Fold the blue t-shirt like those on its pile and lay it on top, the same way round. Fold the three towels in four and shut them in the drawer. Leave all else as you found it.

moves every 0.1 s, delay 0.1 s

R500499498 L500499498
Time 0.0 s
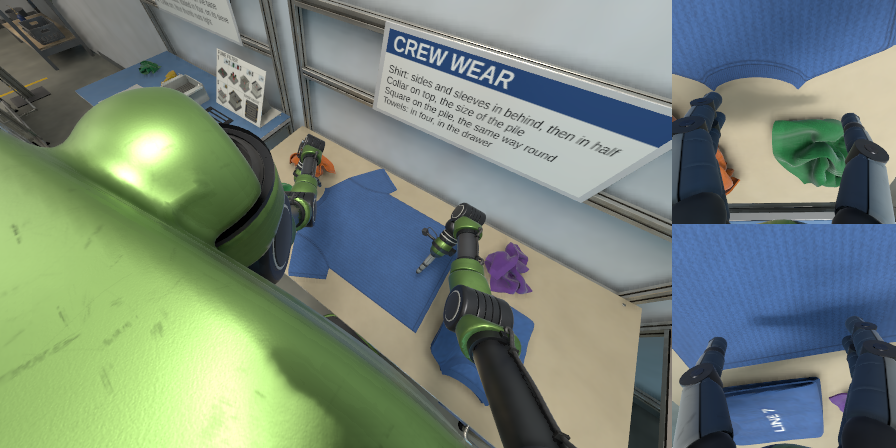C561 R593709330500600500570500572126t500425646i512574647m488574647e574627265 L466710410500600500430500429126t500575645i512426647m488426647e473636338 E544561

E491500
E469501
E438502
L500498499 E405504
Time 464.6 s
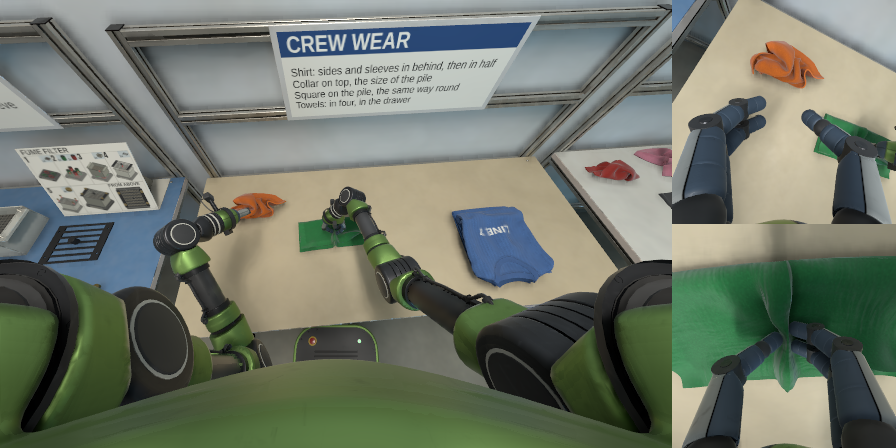C560 R498720368500600500599500516005t500491645i512513646m488514646e542643291 L417657347484579559591489540039t500528645i512472647m488473646e449656241 E500560

Ri500475488
hold
hold
hold
hold
R501503498
hold
hold
R501502498
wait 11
R501500498
R501496498
R500490498
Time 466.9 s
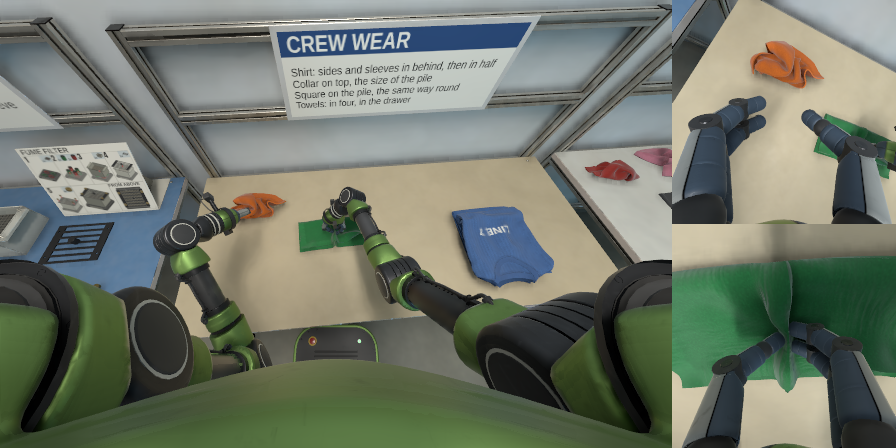C560 R498720368500600500599500516003t500493644i512513645m488514646e542643291 L417657347484579559591489540039t500528645i512472647m488473646e449656241 E500560

R500484499
R500476499
R501470499m500474487
R501466499
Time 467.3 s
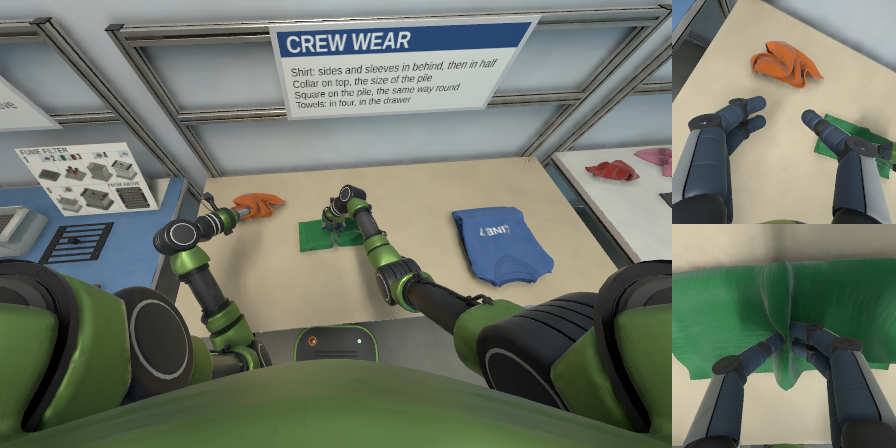C560 R498716367500600500599500516003t500493644i512513645m488513646e542644289 L417657346484579559591489540039t500528645i512472647m488473646e449656241 E500560

R501464499
R500463499
R500463499
R501463499
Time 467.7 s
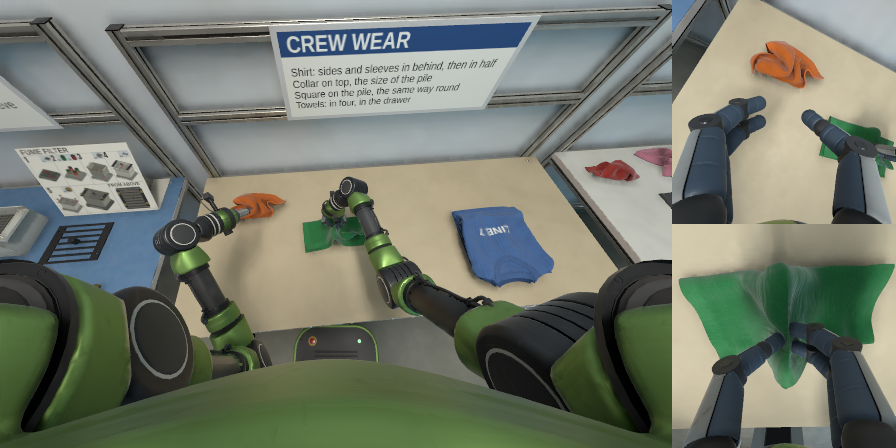C560 R498704367500600500599500516003t500493644i512513645m488513646e543645288 L417657347484579559591489540039t500528645i512472647m488473646e449656241 E500560

R502463499
R503464499
R503465499
R503469499
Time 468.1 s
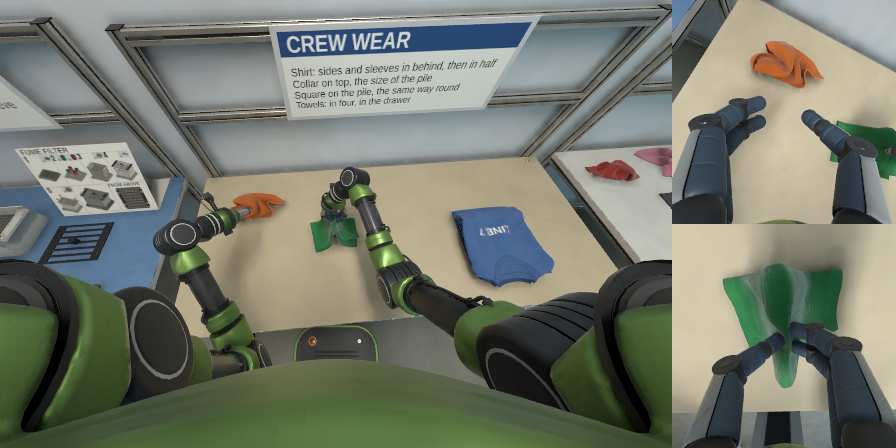C560 R499693367500600500599500516003t500493644i512513645m488513646e543645288 L417657347484579559591489540039t500528645i512472647m488473646e449656241 E500560

R502474500
R502480500
R502486499
R501492499
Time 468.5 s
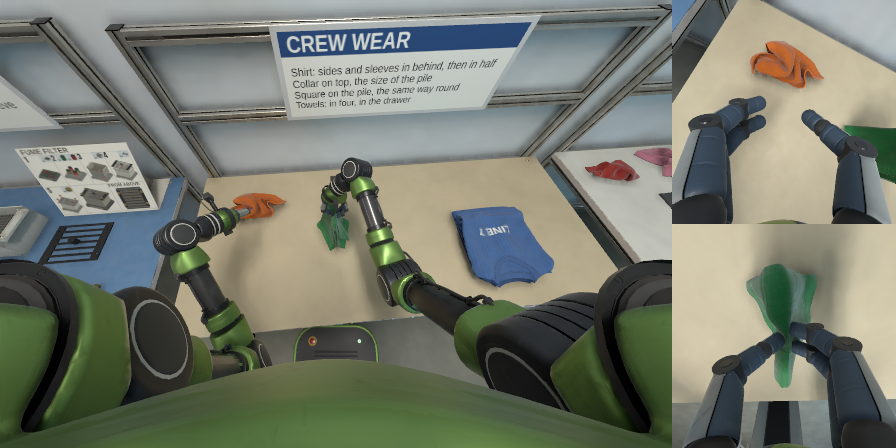C560 R499683367500600500599500516003t500493644i512513645m488513646e542644289 L417657347484579559591489540039t500528645i512472647m488473646e449656241 E500560

hold
hold
hold
R501499499
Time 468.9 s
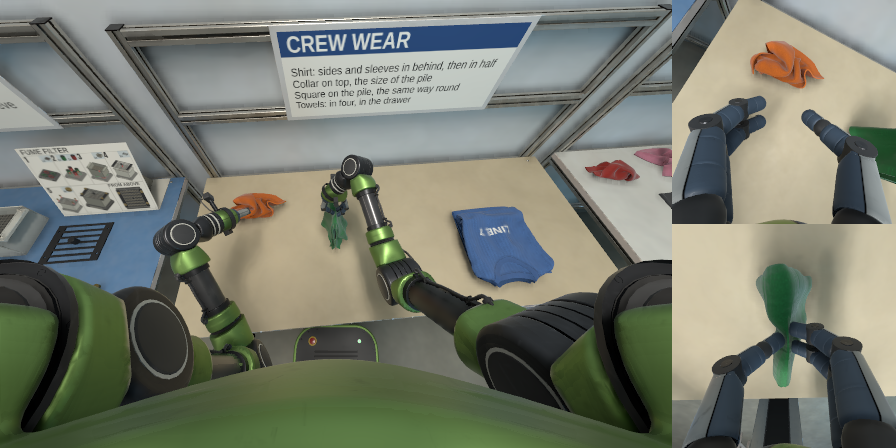C560 R499682367500600500599500516003t500493644i512513645m488513646e542644289 L417657346484579559591489540039t500528645i512472647m488473646e449656241 E500560

hold
R501498499
R501494499e500495501 L501494499e500495500
R501487499e500487501 L501487499e500488500
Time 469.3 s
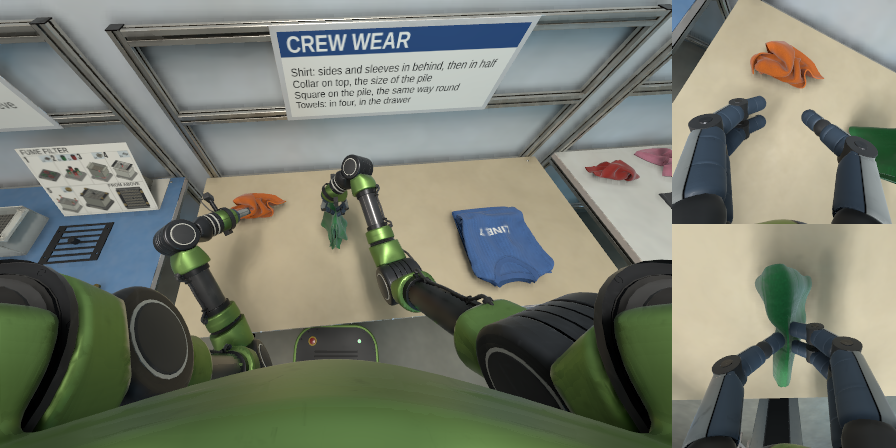C560 R500682367500600500599500516003t500493644i512513645m488513646e542644289 L417657346484579559591489540039t500528645i512472647m488473646e449656241 E500560

R500478499e499479501 L501478499e500480500
R500471499e499474502 L501471498e499475502
R500466498e499472502 L501466498e498473503
R501467498e499471502 L500467499e498473503
